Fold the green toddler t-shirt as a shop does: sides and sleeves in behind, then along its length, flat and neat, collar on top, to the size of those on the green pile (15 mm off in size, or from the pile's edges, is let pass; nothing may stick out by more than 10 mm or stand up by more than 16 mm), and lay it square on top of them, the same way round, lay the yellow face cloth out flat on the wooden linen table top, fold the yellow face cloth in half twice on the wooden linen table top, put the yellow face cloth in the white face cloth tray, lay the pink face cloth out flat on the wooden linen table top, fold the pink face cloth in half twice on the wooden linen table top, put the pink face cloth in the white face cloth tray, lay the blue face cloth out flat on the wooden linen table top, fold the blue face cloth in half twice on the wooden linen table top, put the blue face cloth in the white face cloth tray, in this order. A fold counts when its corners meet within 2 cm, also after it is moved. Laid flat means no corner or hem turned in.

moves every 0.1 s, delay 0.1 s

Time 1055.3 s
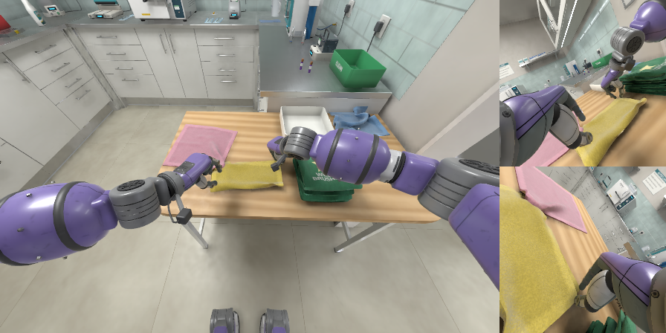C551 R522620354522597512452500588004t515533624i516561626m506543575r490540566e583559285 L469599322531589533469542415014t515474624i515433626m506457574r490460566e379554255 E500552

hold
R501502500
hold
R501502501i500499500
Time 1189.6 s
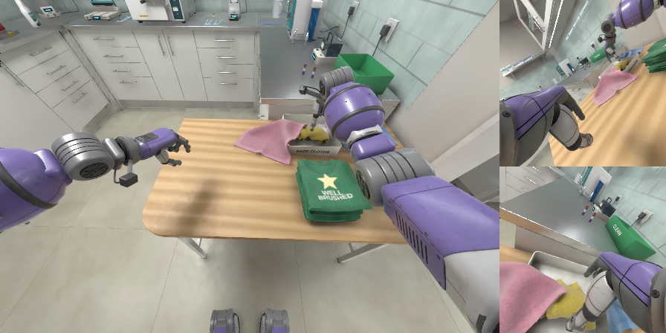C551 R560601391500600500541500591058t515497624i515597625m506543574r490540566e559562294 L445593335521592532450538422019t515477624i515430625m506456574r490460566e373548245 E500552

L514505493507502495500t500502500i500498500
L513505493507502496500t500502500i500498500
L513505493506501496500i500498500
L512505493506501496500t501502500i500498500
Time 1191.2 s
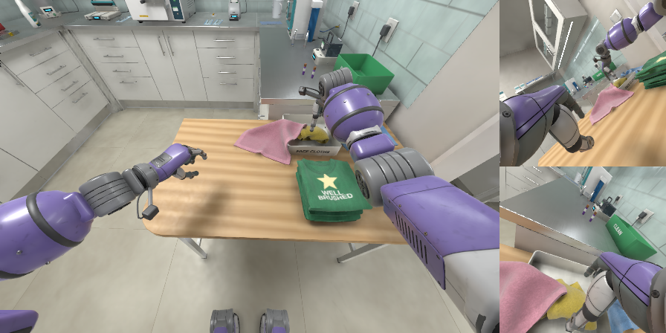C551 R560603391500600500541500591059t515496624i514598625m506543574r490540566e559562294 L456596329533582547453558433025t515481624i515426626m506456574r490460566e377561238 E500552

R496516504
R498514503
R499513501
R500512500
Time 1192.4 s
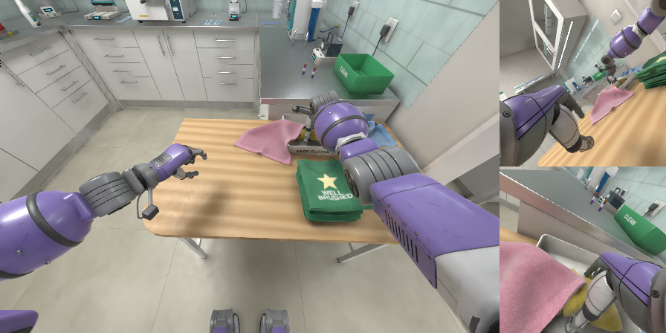C551 R559619392500600500541500591061t515495624i514599625m506543574r490540566e554562295 L456596329533582547453558433025t515481624i515426626m506456574r490460566e377561238 E500552

hold
Rm500501501
Ri501500500m500500501
hold
Rt500502500i500498500
Rt501505501i500496501
Rt501509501i500491501m500500498r500501498
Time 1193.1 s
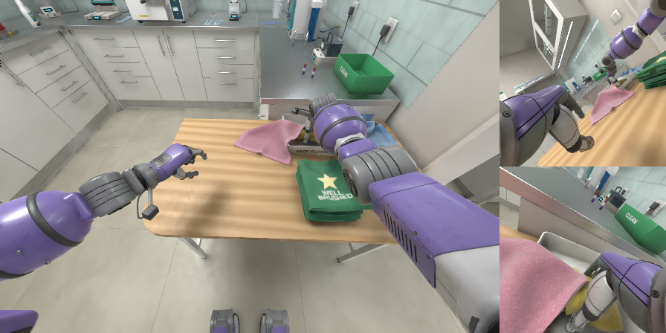C551 R558620393500600500541500591059t515497625i515597626m506544574r490540566e553562295 L456596329533582547453558433025t515481624i515426626m506456574r490460566e377561238 E500552

Rt500512502i500488502m500500497r500500497
Rt500510501m500500497r500500497
Rt500507500i500493500m500500497r500500497
Rm500500497r500500497
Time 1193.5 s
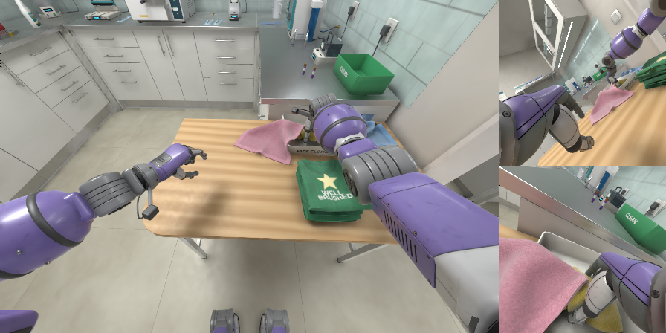C551 R559620392500600500541500591042t515508626i515586627m506544570r490540563e553562295 L456596329533582547453558433025t515481624i515426626m506456574r490460566e377561238 E500552

R500501500t500503500m500500497r500500497
Rt500505499i500496499m500500497r500500497
Rt500505499m500500497r500501497
Rt500506499i501495499m500500497r500501497
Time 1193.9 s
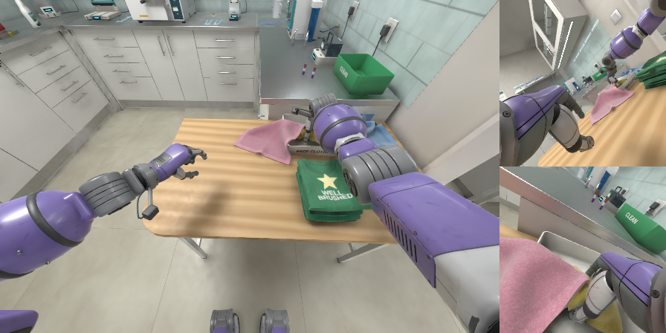C551 R559620392500600500541500591037t516511625i515582626m506544567r490540559e553562295 L456596329533582547453558433025t515481624i515426626m506456574r490460566e377561238 E500552

Rt500510499i501491499m500500497
Rt500508499i500493499r500501499
Rt500503499i500498499m500500501r500500501
Rt499495500i499506500m500500506r500499505
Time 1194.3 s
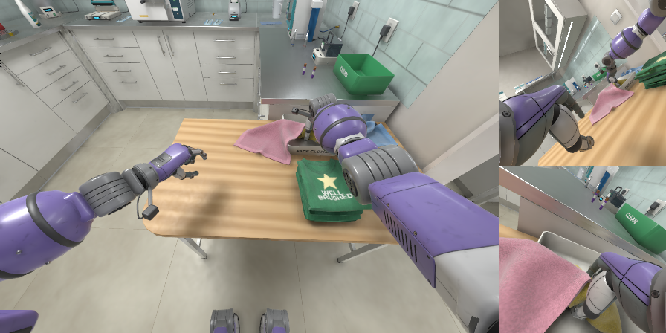C551 R559620392500600500541500591026t516518624i516575625m506544564r490542557e553562295 L456596329533582547453558433025t515481624i515426626m506456574r490460566e377561238 E500552

Rt499492500i499509500m500499509r500500507
Rt500492500i500508500m500499508r500500507
Rt500495500i500504500m500500507r500499505
Rt500498500m500501505
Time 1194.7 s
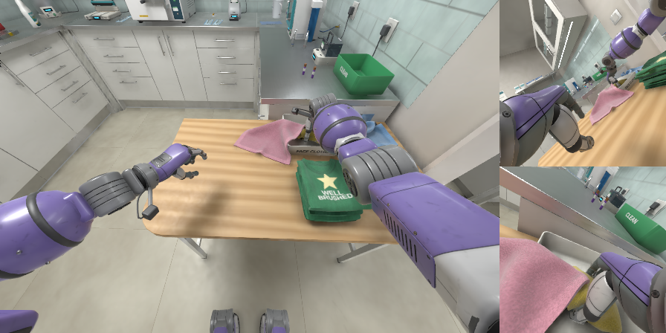C551 R558620392500600500541500591038t515510624i515584625m506543573r490541564e553562295 L456596329533582547453558433025t515481624i515426626m506456574r490460566e377561238 E500552

hold
Rt500503500i500497500m500501500
Rt500505500i500495500m500500498
Rt501509500i501491500m500500497r500501498
Rt501513499i501488499m500500497r500500497
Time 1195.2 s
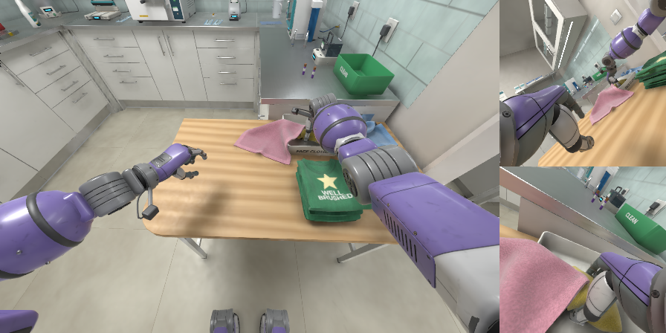C551 R558620392500600500541500591036t515512624i515582625m506544575r490540566e553562295 L456596329533582547453558433025t515481624i515426626m506456574r490460566e377561238 E500552

Rt501512499i501489499m500500497r500500497
Rt500509499i500492499m500500497r500500497
Rm500500497
Rt500503500i500499500m500500499r500500499
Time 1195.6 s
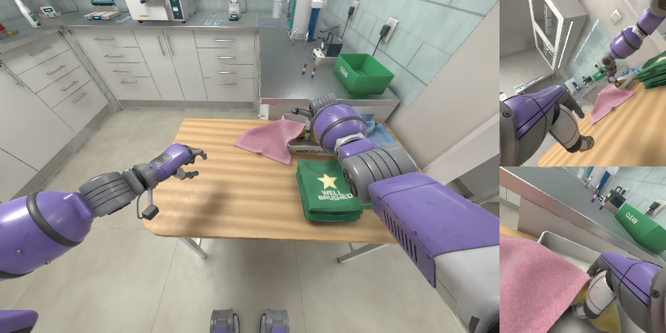C551 R558620392500600500541500591022t516521624i516572625m506544571r490540563e553562295 L456596329533582547453558433025t515481624i515426626m506456574r490460566e377561238 E500552

R500501500t499498501i499503501m500499504r500500504
Rm500499506
Rt500501500i500499500
Rt500505499i500496499m500500501
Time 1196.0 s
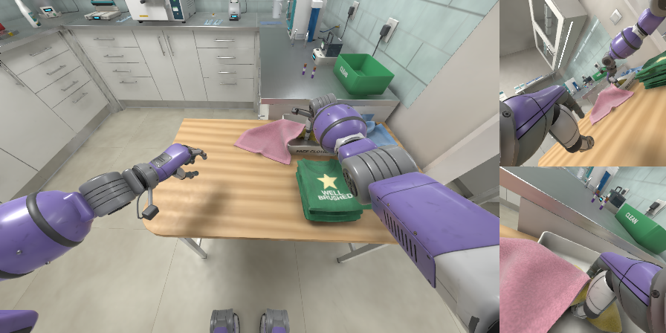C551 R558620393500600500541500591025t515519625i515575625m506543574r490540565e553562295 L456596330533582547453558433025t515481624i515426626m506456574r490460566e377561238 E500552

R500501500499500500500t501510499i501491499m500500498r500500498
Rt501513498i501488498m500500497r500500497
Rm500500497
Rm500500497r500500497
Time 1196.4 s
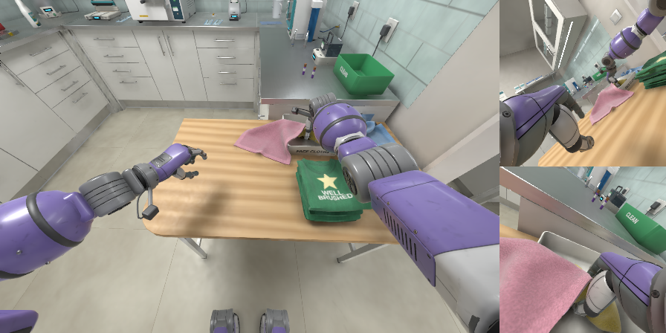C551 R559620393500600500541500591016t516524624i516569625m506543572r490540563e553561296 L456596330533582547453558433025t515481624i515426626m506456574r490460566e377561238 E500552

Rt500510498i501492499m500500497r500500497
Rm500500497
Rt500510498i500492498m500500497r500500497
Rt501510498i501492498m500500497
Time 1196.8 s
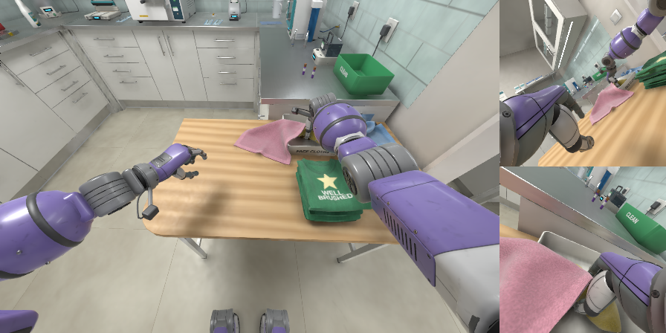C551 R558620393500600499541501591013t515526624i516566625m506544568r490540560e553561296 L456596330533582547453558433025t515481624i515426626m506456574r490460566e377561238 E500552

Ri501492498m500500497r500501497
Rm500500497
Rm500500497
Rt501510498r500501499
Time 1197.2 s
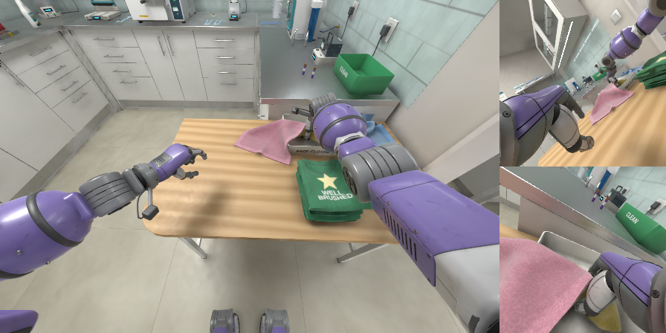C551 R558620393500600499541501591012t515527624i516565624m506544565r490541557e553561296 L456596330533582547453558433025t515481624i515426626m506456574r490460566e377561238 E500552

Rm500501498
Ri501492498r500501499
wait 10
R500498500
R499495500
R499492500
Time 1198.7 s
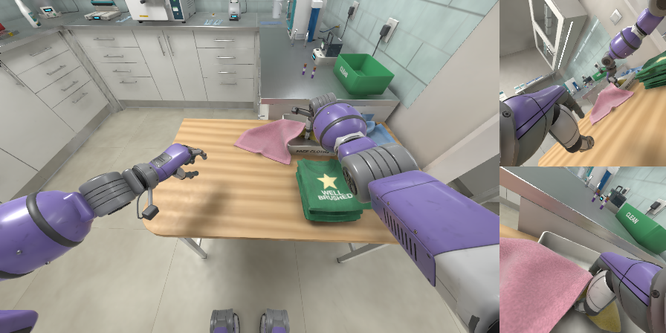C551 R558620392500600499541501591011t515529623i516565624m506545563r490543556e553561296 L456596330533582547453558433025t515481624i515426626m506456574r490460566e377561238 E500552

R499489500
R499488499t500508498
R498487499
R497486499i500493498
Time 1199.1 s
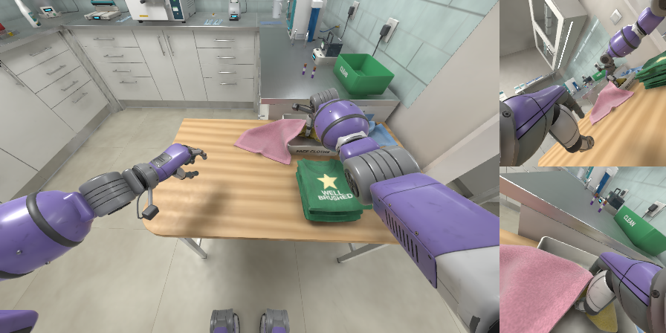C551 R558616392500600499541501591010t516530623i516564624m506546563r490543556e554562295 L456596329533582547453558433025t515481624i515426626m506456574r490460566e377561238 E500552

R497486499500501499500
R497486499
R496485499
R496484499
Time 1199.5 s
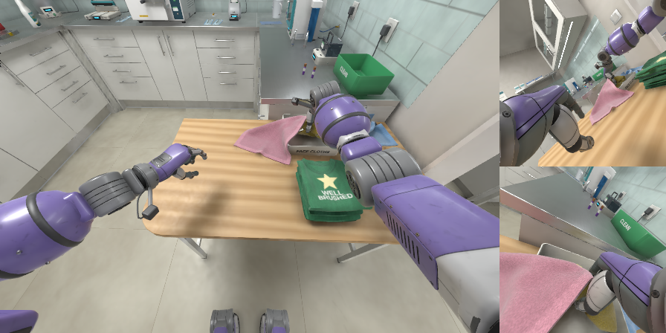C551 R557610392501600500542500591009t515530623i515564624m506545563r490543556e555563294 L456596329533582547453558433025t515481624i515426626m506456574r490460566e377561238 E500552

R496484498501500500500
R496484498
R496485498502501499500e505501498
R495484499502501499500
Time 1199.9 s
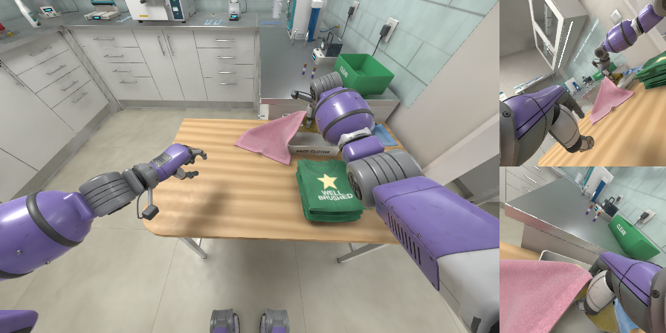C551 R555603391501600501542499591009t515530623i515564624m506545563r490543556e556563294 L456596329533582547453558433025t515481624i515426626m506456574r490460566e377561238 E500552

R494485498502501499500t501508498
R493486498502501499500
R493487498502501499500
R493487499502501499500
